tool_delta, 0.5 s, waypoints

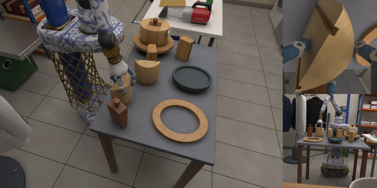R -63 655 586, 25 96 -15, 82 -30 -49, 59, tips 0 -44 146, 29 19 146, -28 19 146. Base. Camera 1540, 2 77 64, 100 -3 0

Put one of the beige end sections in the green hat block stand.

R501511471499500500485t500524493i479483490m519482491 B500500500
